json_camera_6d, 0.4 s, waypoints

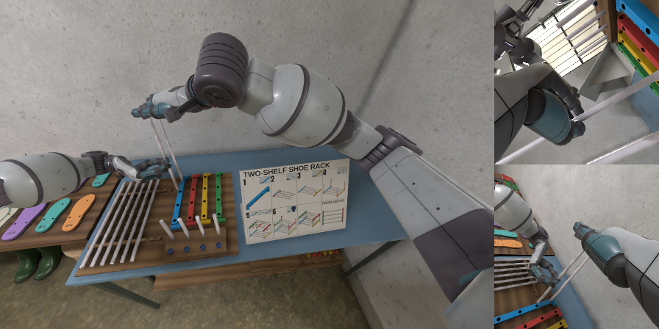R -192 -79 465, -22 57 79, -76 -61 23, 33, tips 72 128 92, 37 174 124, 7 189 126. L -333 -6 689, 84 -37 39, -54 -57 62, 7, tips 21 -46 152, 30 -73 154, 6 -74 154. Base. Head -7 43. Camera 690, 0 -73 -69
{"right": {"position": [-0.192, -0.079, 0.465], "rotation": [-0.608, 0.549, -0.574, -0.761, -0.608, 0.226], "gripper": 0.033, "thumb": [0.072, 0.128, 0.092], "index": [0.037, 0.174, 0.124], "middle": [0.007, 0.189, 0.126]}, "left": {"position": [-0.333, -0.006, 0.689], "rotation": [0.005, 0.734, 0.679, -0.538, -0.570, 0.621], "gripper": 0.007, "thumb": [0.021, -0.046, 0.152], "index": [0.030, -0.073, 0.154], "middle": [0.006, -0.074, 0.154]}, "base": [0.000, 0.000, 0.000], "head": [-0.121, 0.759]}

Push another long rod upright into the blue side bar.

{"right": {"position": [-0.193, -0.079, 0.465], "rotation": [-0.608, 0.548, -0.574, -0.761, -0.608, 0.226], "gripper": 0.032, "thumb": [0.072, 0.128, 0.092], "index": [0.037, 0.177, 0.119], "middle": [0.007, 0.189, 0.126]}, "left": {"position": [-0.333, 0.003, 0.697], "rotation": [0.004, 0.735, 0.678, -0.542, -0.568, 0.619], "gripper": 0.000, "thumb": [0.023, -0.059, 0.148], "index": [0.030, -0.063, 0.151], "middle": [0.006, -0.069, 0.152]}, "base": [0.000, 0.000, 0.000], "head": [-0.120, 0.759]}
